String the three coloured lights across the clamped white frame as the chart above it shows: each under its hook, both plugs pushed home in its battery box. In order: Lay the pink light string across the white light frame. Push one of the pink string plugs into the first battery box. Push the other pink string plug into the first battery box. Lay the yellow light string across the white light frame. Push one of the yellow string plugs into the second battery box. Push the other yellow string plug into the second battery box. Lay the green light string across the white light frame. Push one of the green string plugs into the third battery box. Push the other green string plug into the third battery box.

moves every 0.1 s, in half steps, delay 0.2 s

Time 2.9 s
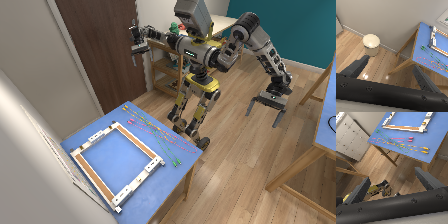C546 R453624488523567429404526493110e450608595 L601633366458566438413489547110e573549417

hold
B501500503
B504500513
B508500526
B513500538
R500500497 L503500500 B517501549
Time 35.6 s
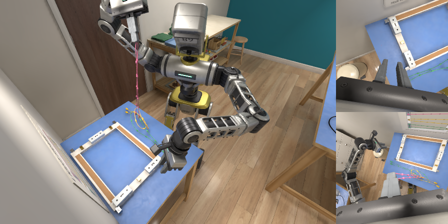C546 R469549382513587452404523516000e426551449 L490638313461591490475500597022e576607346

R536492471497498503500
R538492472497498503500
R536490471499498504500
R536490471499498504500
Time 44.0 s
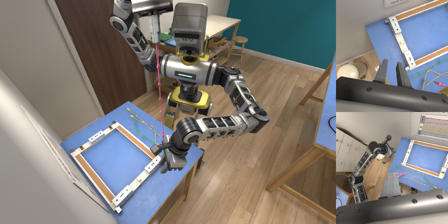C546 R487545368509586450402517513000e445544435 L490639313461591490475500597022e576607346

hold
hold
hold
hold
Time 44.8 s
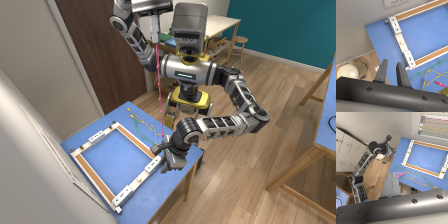C546 R487545368509586450402517513000e445544435 L490639313461591490475500597022e576607346

hold
hold
hold
hold
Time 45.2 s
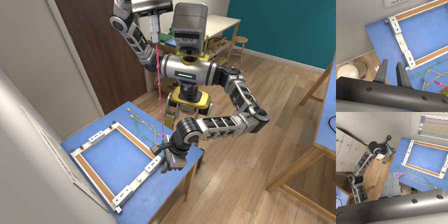C546 R487545368509586450402517513000e445544435 L490639313461591490475500597022e576607346

hold
hold
hold
R501500498
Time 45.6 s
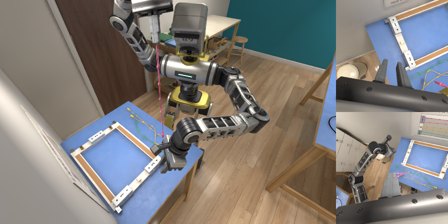C546 R487545368509586450402517513000e445544435 L490639313461591490475500597022e576607346

R503500497 L504500498 B499500499
R503500497 L507500498 B499500496
R504500498502498501500 L507500498500498500500 B499500492
R505500497 L507500495 B500500490
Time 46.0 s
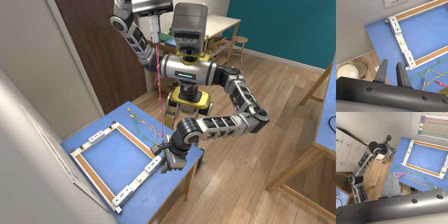C546 R488545367509586450402517513000e446544435 L490639313461591490476500597022e576607346

R508500494500496500500 L511500494500498500500 B499500487
R509500492 L519500493500496500500 B499500485
R512498492500496500500 L522500493500494500500 B499500483
R516498490500494500500 L526500491500494500500 B499500481
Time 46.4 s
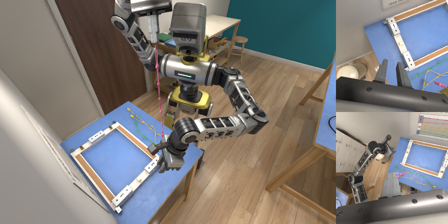C546 R486545368508587451402517514000e447544437 L488639313461591491477500597022e574607345

R519502487500492500500 L529500488500494500500 B498500479
R520500486500492500500 L533500486500494500500 B498500478
R520500486500492500500 L536500486500492500500 B498500478
R524500484500492500500 L540500485500492500500 B498500477
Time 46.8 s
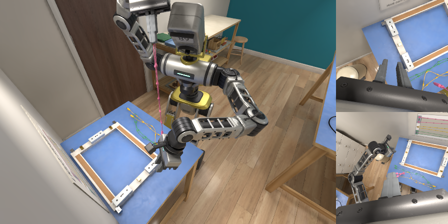C546 R485545369507587451403517515000e448544440 L486638314460591491479500598022e573607343

R524500484499492502500 L542500486500492500500 B498500477
R524500484499492502500 L542500486500490500500 B498500477
R524500484498492499500 L542500486500490500500 B498500478
R524500484498492499500 L540500485500492500500 B499500479
